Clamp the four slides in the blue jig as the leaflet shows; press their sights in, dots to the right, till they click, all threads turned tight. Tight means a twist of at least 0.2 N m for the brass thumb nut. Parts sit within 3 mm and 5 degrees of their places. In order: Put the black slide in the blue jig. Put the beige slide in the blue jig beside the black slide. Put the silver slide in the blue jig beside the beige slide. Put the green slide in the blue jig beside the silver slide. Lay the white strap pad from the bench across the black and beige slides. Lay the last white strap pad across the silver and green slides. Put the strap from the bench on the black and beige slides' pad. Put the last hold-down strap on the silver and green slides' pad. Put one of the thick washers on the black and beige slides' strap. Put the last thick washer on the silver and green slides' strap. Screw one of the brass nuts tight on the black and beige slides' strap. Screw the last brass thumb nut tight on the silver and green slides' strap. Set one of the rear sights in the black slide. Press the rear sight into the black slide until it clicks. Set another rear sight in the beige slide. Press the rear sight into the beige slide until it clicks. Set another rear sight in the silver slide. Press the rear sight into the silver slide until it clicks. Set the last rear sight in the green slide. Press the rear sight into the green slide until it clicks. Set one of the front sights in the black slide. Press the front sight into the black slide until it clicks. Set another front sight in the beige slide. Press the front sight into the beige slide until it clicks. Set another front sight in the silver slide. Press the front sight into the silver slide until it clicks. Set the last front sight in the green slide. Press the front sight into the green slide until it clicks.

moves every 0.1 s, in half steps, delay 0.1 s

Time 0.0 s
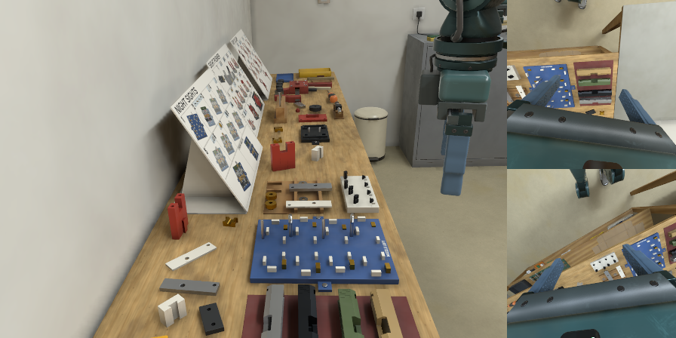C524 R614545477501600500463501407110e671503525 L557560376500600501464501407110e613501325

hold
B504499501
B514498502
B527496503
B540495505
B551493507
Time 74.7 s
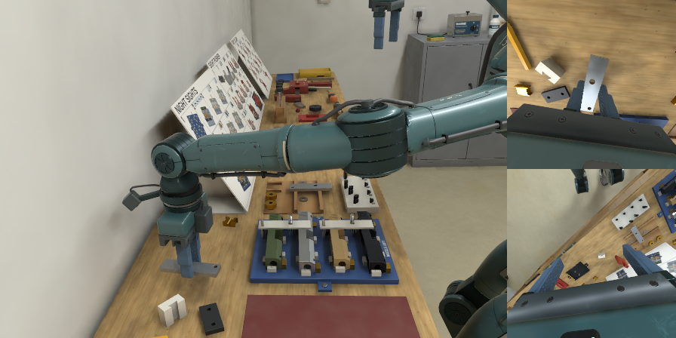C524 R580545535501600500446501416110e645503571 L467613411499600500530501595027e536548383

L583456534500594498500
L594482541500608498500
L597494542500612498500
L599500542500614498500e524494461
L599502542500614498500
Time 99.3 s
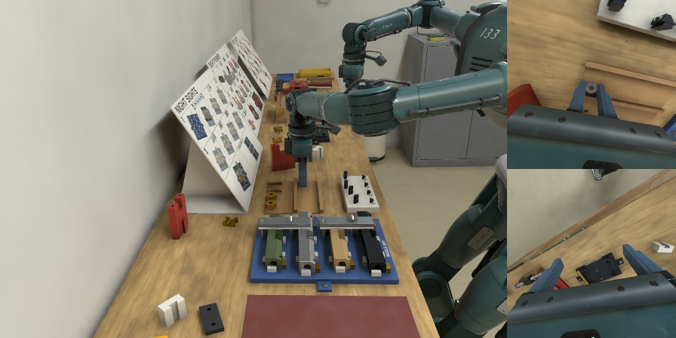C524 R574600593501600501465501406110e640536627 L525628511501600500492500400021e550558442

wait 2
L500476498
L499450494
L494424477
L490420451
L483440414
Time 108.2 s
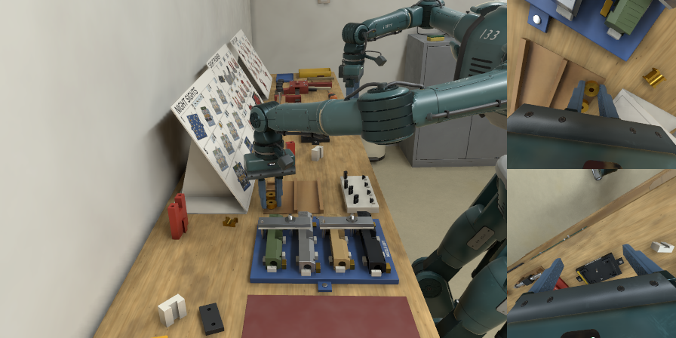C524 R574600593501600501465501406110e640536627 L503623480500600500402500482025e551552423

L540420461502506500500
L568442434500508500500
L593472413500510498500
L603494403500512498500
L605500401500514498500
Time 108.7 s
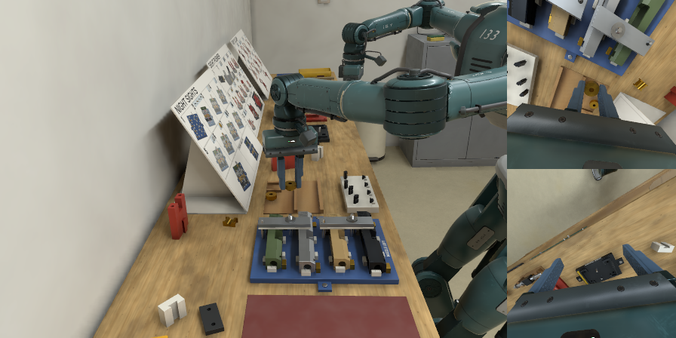C524 R574600593501600501465501406110e640536627 L519609464499600501401499488025e561546397

L598502408498512498500
L587504418500510498500
L565508440500508498500
L542510460500506498500
L521508482
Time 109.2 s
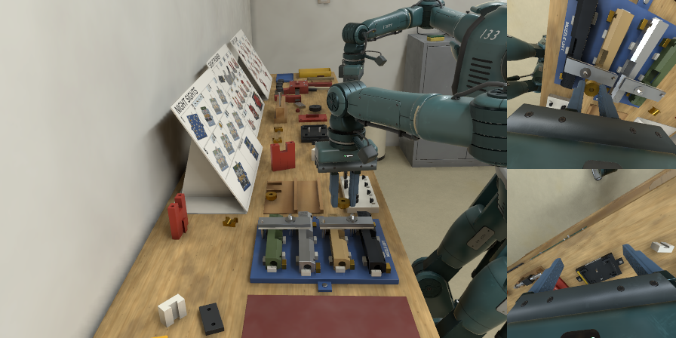C524 R574600593501600501465501406110e640536627 L540609444499600501400499498025e579547378

L507504495
hold
hold
L500510500
L500518500
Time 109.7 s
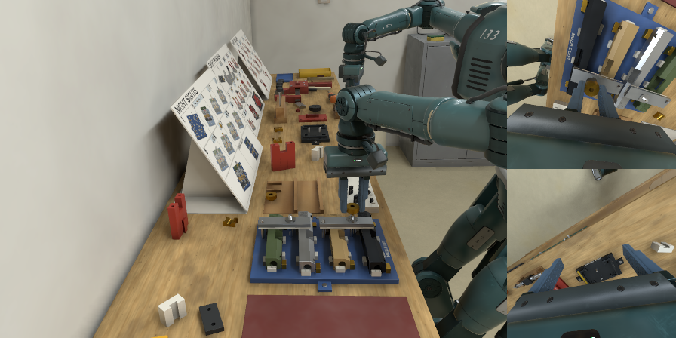C524 R574600593501600501465501406110e640536627 L542611443500600500400500498025e579547377

L500514500
hold
L500504500
hold
L500504500500508498500
L500504500498546500500e496494503
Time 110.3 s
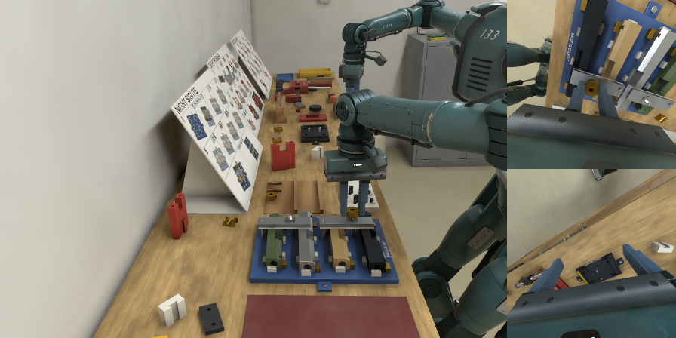C524 R574600593501600501465501406110e640536627 L542612443500600500400500504024e579548377

L500504500498588500500
L500504500500610500500
L500504500500614500500
L498504500500614500500e498496500
L498502500500614500500
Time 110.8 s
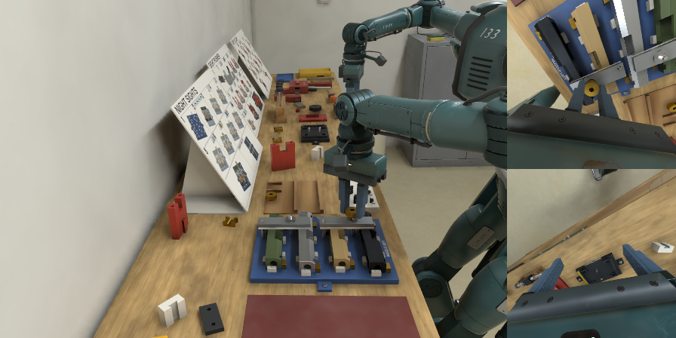C524 R574600593501600501465501406110e640536627 L542612443500600500441500581024e579547378

L498502500500614500500
L498502500500614500500
L498502500500614500500
L498502500500614500500e498496500
L498502500500614500500
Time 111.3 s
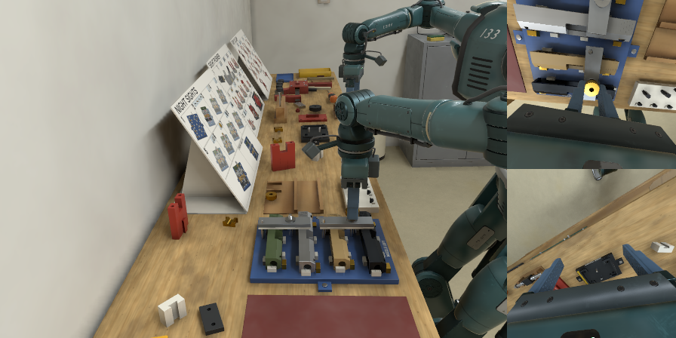C524 R574600593501600501465501406110e640536627 L542612442500600500540500592024e579547378

L498502500500614500500
L498502500500614500500
L498502502500614500500e498496500
L498502502500614500500
L498502502500612500500
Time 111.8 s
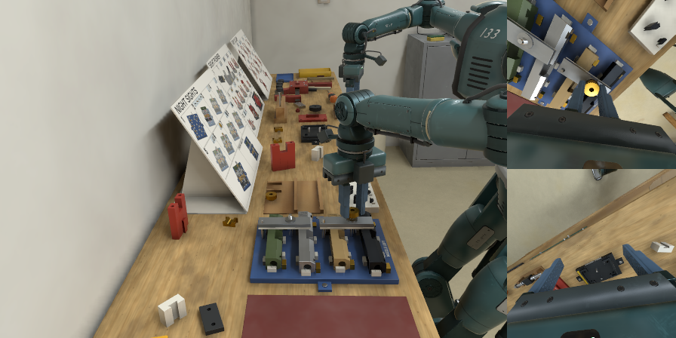C524 R574600593501600501465501406110e640535627 L542613442500600500600500501024e579546378

L500502502500614500500
L500502502500614500500e500496498
L500502502502614500500
L500502502500614500500
L500502502500614500500
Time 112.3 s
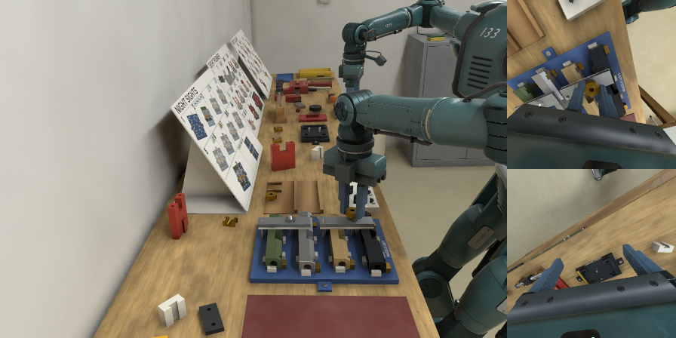C524 R574600593501600501465501406110e640535627 L542613442500600499551500414024e579546378

Re502500500 L500502502500614500500e500496500
L500502502500614500500
L500502500500614500500
L500502500500614500500
L500502500500606500500e500496502
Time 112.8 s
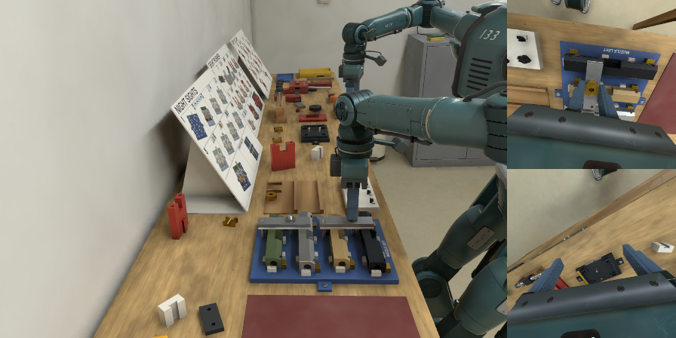C524 R574600593501600501465501406110e640535626 L542613442500600500460500408024e579546378

L500502500500566500500
L500502500500524500500
hold
hold
L500502500500500500510
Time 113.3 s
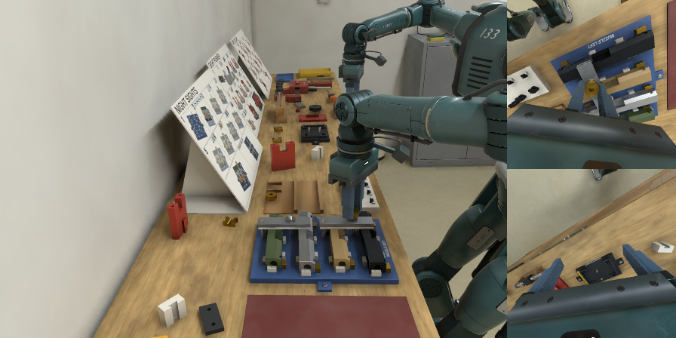C524 R574600593501600501465501406110e640535627 L542613443500600500435500424024e579545378

L500502500500500500509
hold
hold
L500498500500476500500
L500500500500434500500
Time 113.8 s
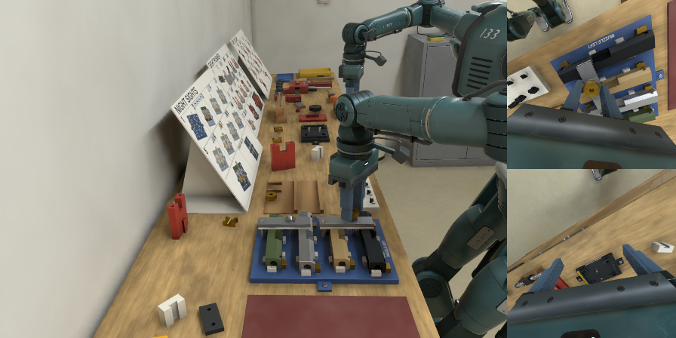C524 R574600593501600501465501406110e640535627 L542613443500600500440500420033e579545378

L500500500500404500500
L500500500500394500500
L500500500500392500500e498498500
Re502508502 L500500500500392500500
L500500500502392500500
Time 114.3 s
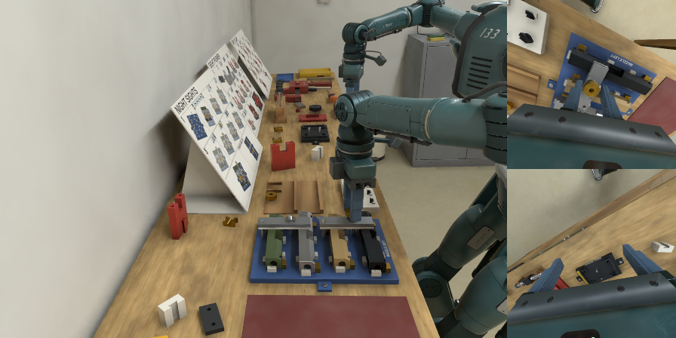C524 R574600593501600501465501406110e640535627 L542613443500600499530499405033e578546378

L500500500502394500500e502500498
L500500500500394500500
L500500500500392500500
L500500500500392500500
L500500500500394500500e498498500
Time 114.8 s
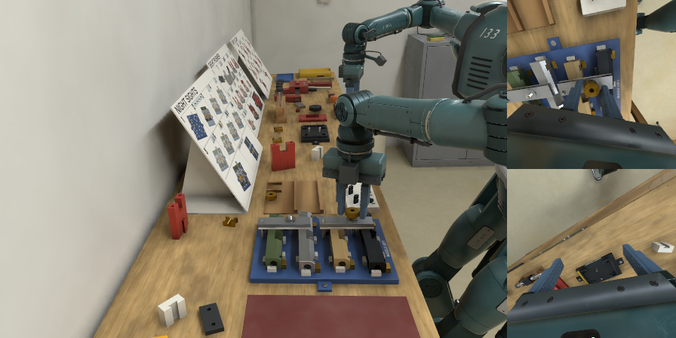C524 R574600593501600501465501406110e640536627 L542613443500600500596500473033e579547378

L500500500500394500500
L500500500500392500500
L500500500500392500500
L500500500500392500500
L500500500500392500500e498496500
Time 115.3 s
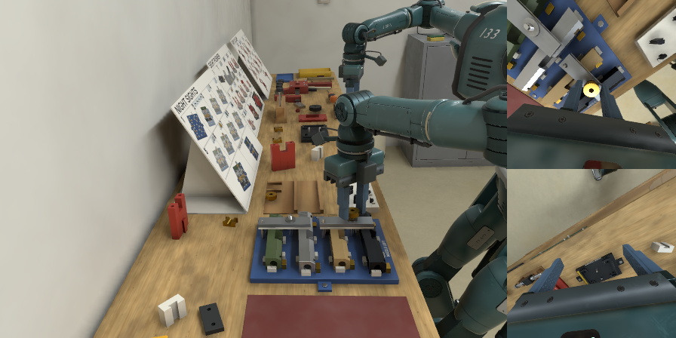C524 R574600593501600501465501406110e640536627 L542613443500600500575500566033e579547378

L500500500500394500500
L500500500500394500500
L500500500500392500500
L500500500500392500500
L500500500500394500500e498496500
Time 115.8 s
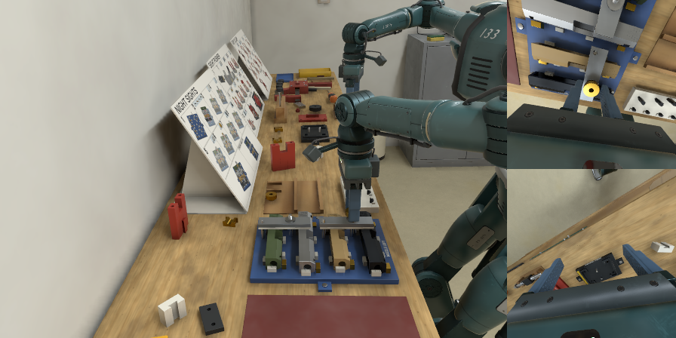C524 R574600593501600501465501406110e640536627 L542613443500600500486500599033e579547378

L500500500500394500500
L500500500500392500500
L500500500500392500500
L500500500500394500500
L500500500500394500500
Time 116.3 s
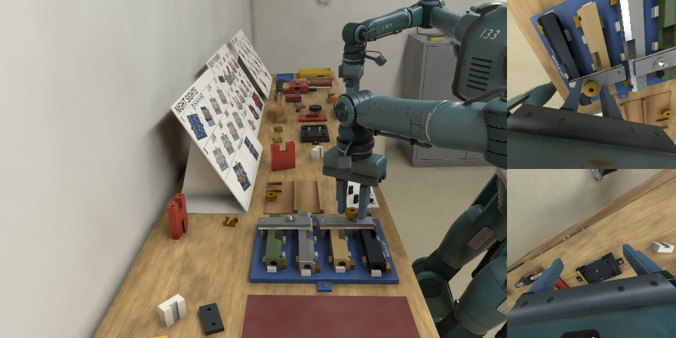C524 R574600593501600501465501406110e640536627 L542613443500600500410500543033e579548378

L500500500500394500500e498496500
L500500500500416500500
L500500500500458500500
hold
hold
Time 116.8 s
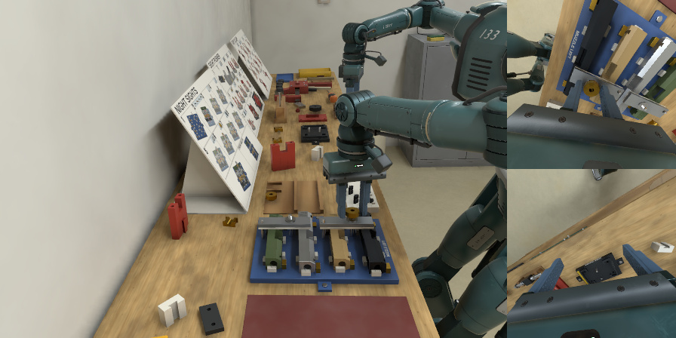C524 R574600593501600501465501406110e640536627 L542613443500600500401500486033e579547378

L500500500500500500467
hold
hold
hold
hold
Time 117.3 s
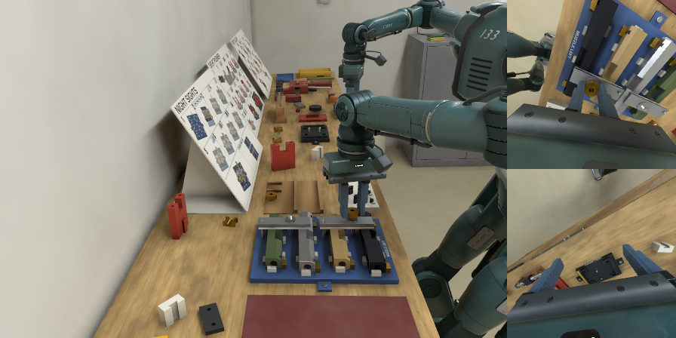C524 R574600593501600501465501406110e640536627 L542613443500600500401500486024e579547378

hold
L500500500500526500500
L500500500500570500500
L500500500500602500500
L500500500500612500500
L500500500500612500500e498492500
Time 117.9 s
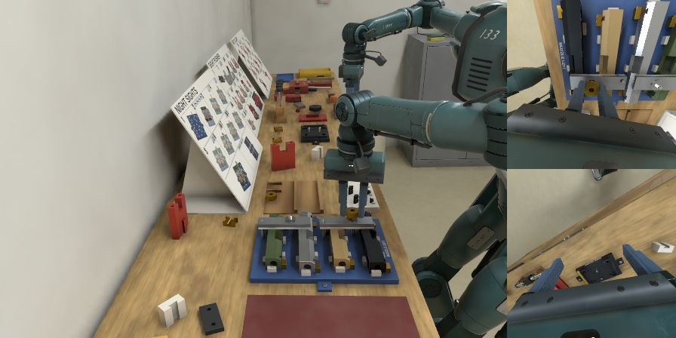C524 R574600593501600501465501406110e640536627 L542613443500600500413500549024e579548377

L498500500500612500500
L498500500500614500500
L498500500500614500500
L498500500500612500500
L498500500500612500500
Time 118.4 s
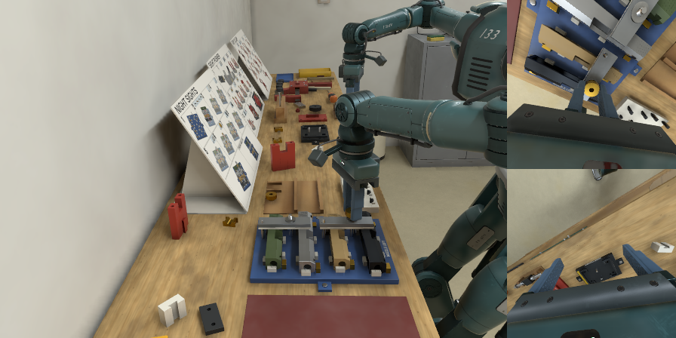C524 R574600593501600501465501406110e640536627 L542613442500600500508500600024e579547377

L498500500500612500500e498496500
L498500500500614500500
L498500500500614500500
L498500500500614502500
L498500502500612502500e498494500
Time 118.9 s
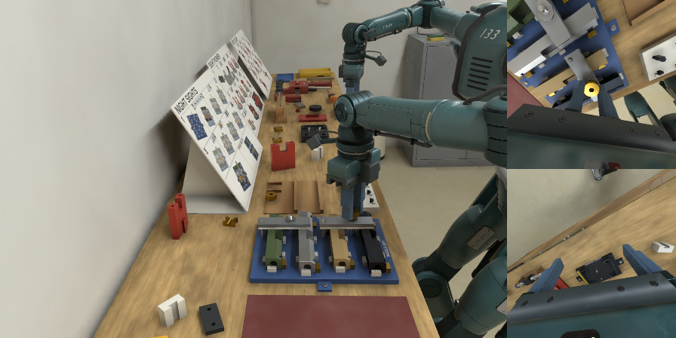C524 R574600593501600501465501406110e640536627 L542613442500600500586500552024e579547377

L498500502500612500500
L498500502500614500500
L500500502500614502500
L500500502500612502500
L500500502500612500500e498494500
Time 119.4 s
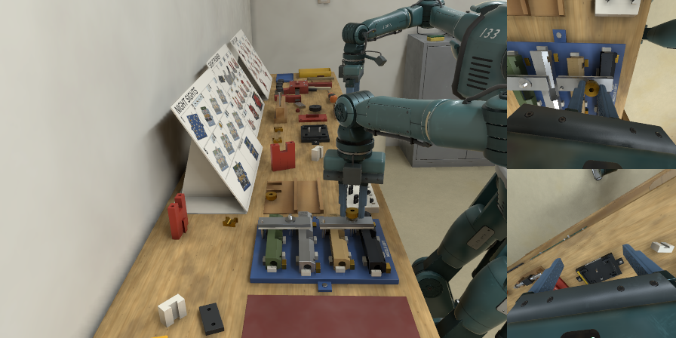C524 R574600593501600501465501406110e640536627 L542613442500600500588500453024e579547378

L500500502500614500500
L500500502500614500500
L500500502500614500500
L500500502500612500500
Re502500500 L500498500502612500500e500494500
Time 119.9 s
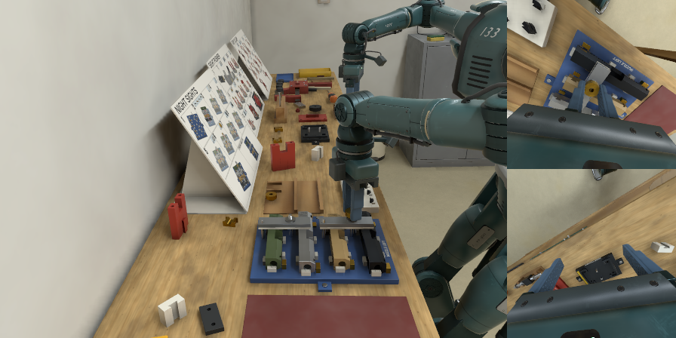C524 R574600593501600501465501406110e640535627 L542613442500600500493500400024e578546378

L500498500502614500500
L500498500500588500500
L500498500500544500500
hold
hold
